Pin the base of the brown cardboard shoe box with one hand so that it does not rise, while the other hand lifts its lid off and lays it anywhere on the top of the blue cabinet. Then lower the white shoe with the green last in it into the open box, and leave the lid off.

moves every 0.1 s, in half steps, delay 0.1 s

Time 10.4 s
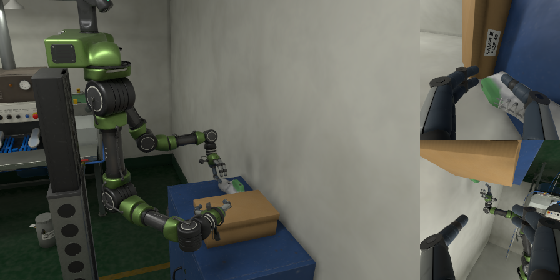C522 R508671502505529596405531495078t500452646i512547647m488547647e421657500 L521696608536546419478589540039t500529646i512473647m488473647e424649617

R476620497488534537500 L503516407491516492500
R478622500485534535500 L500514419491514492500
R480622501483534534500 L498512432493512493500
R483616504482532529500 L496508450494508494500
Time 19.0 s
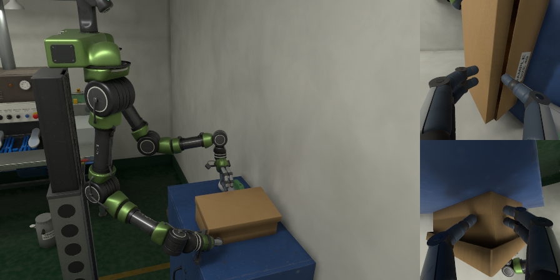C522 R507715515526550583405500530046t500468645i512531647m488531646e403655508 L527688572523565428481576562040t500529646i512472646m488472646e431647603

L499516497511500505500
L499518497
L499520497
L498518496
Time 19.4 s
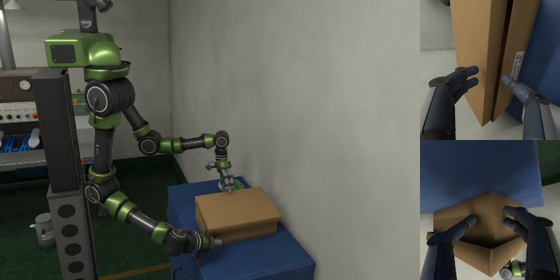C522 R507715515526550583405500530046t500468645i512531647m488531646e403655508 L527691572521572434478570568040t500529646i512472646m488472646e433646601

L497514498
L498510499
hold
hold
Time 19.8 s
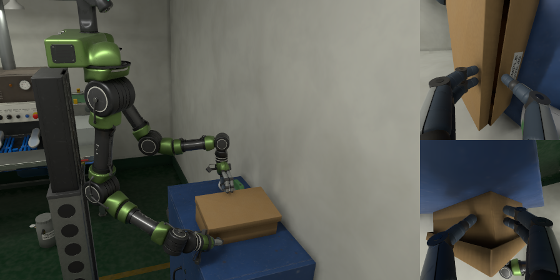C522 R507715515526550583405500530046t500468645i512531647m488531646e403655508 L527694572521572434478569569040t500529646i512472646m488472646e433646601

L497500501
hold
Li500501500
Rt500501500i500499500m500499500
Rm500500501 L497500501
Rm500499500 L495502504
L495502508m500501500
Ri500499500 L493502515i500502500
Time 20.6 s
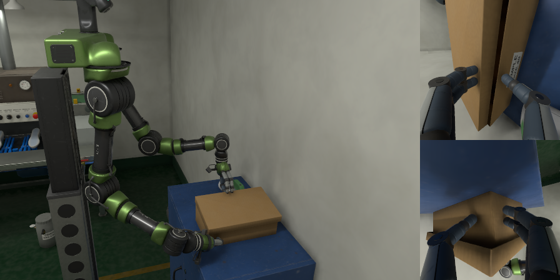C522 R507715515526550583405500530045t500468645i512530647m488531647e403655508 L527694572521572434478569569041t500529646i512471647m488471646e433646601

Rt500501500 L491502521m500502500
L491500525m500503500
Ri500501500 L489500528i500504500
Ri500501500 L489500528m500504500
